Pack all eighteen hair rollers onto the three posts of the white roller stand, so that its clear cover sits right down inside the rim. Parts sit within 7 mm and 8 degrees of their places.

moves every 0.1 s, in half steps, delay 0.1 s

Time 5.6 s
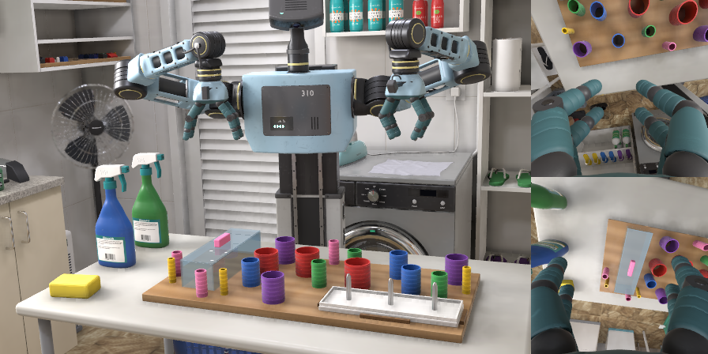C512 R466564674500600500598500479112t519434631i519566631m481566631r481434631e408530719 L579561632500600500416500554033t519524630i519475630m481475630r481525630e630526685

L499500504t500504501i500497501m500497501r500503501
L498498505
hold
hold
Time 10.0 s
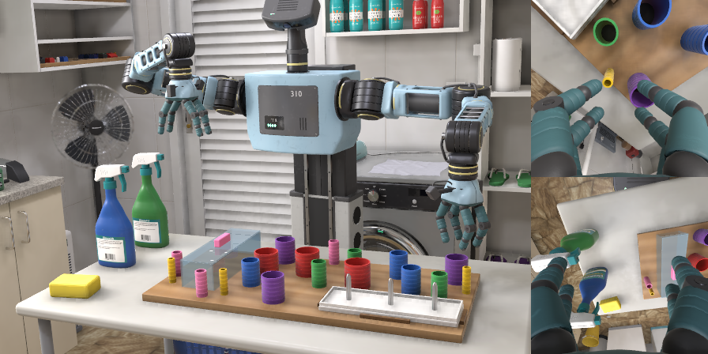C512 R444564698500600500585500447112t519434631i519566631m481566631r481434631e406530761 L603616596499600501458499591038t519527631i519473631m481473631r481527631e626551668

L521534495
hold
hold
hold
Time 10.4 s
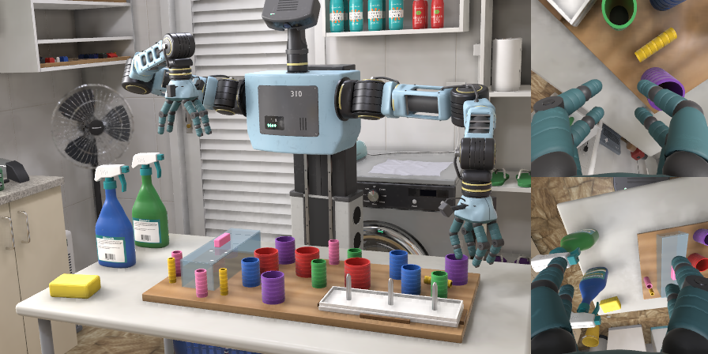C512 R444564698500600500585500447112t519434631i519566631m481566631r481434631e406530761 L608623594500600501460499592038t519527631i519473631m481473631r481527631e625551667

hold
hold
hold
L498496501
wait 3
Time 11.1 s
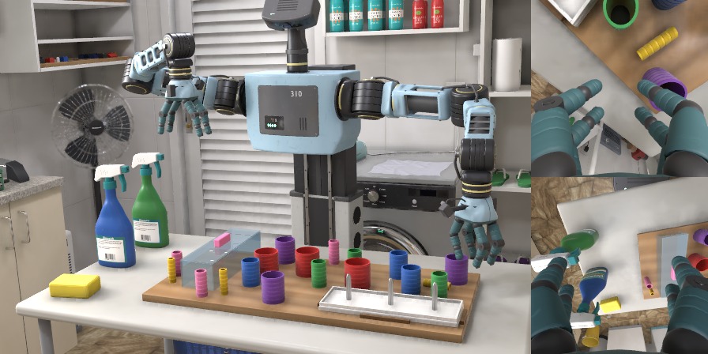C512 R444564698500600500585500447112t519434631i519566631m481566631r481434631e406530761 L608623594500600500460500592038t519527631i519473631m481473631r481527631e625551667

L499498503
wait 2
L482486504500504500500
L460474505500506500500
L422470508500508500500
L389474511500508500500
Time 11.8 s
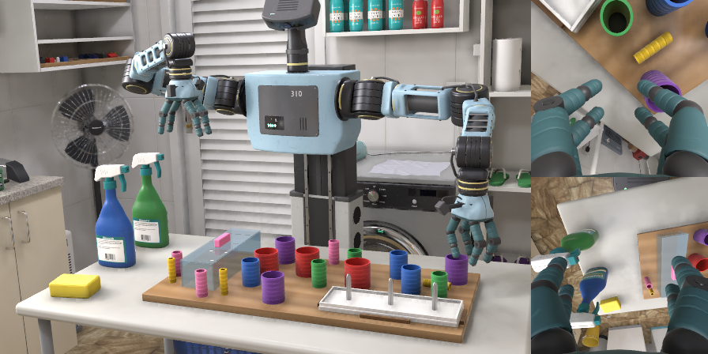C512 R444564698500600500585500447112t519434631i519566631m481566631r481434631e406530761 L605621594500600500462500593038t519527631i519473631m481473631r481527631e625551667

L364482511500508500500
L352488513500508500500e462480458
Re501496502 L348494512500508500500e453474450
L348496512
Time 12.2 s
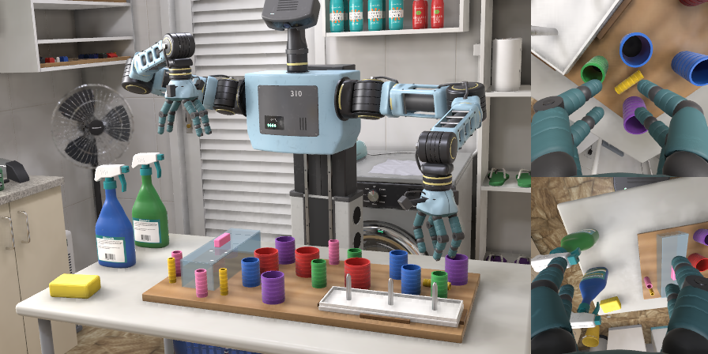C512 R444564698500600500585500447112t519434631i519566631m481566631r481434631e406530761 L585619595501600500466500594038t519527631i519473631m481473631r481527631e622549663

L348496512501506502500
L348496512501508502500
L348498512499508503500
L348498512499508503500
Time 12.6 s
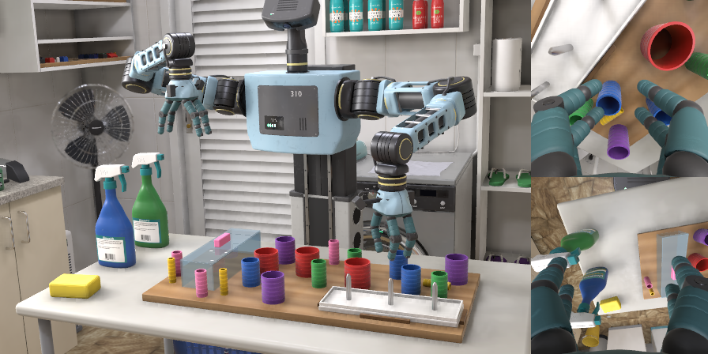C512 R444564698500600500585500447112t519434631i519566631m481566631r481434631e406530761 L562619597501600500469500595038t519527631i519473631m481473631r481527631e612545654

L348498512499508503500e403480447
L348498512501508502500
L348498512501508502500
L348498512500508500500
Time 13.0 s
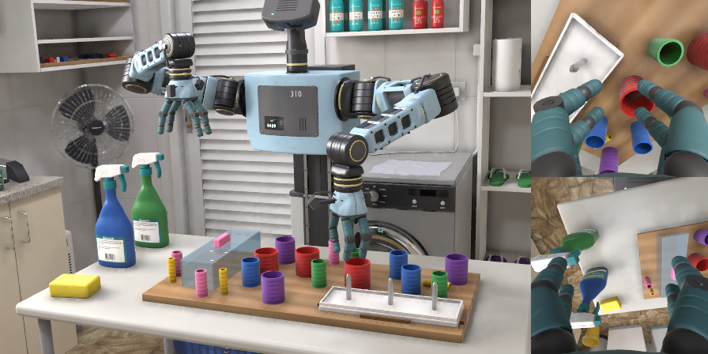C512 R444564698500600500585500447112t519434631i519566631m481566631r481434631e406530761 L539619599501600500473500596038t519527631i519473631m481473631r481527631e598543646

L346498513498508501500
L346498513499508503500
L346498513499508503500
L348498512499508503500
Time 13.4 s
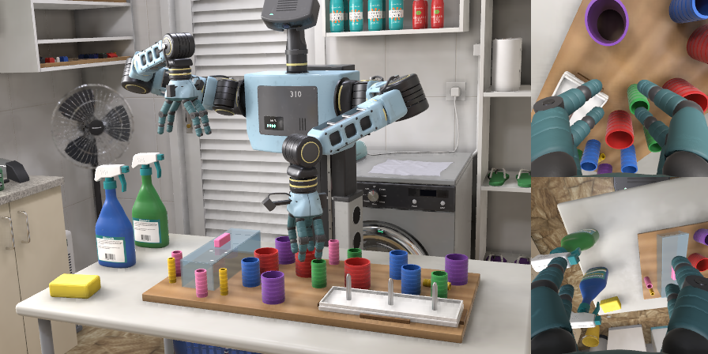C512 R444564699500600500585500447112t519434631i519566631m481566631r481434631e406530761 L516619601501600501477500597038t519527631i519473631m481473631r481527631e580542641

L348502512499508503500
L350504512499508503500
L358508511499508503500
L375514511498508501500
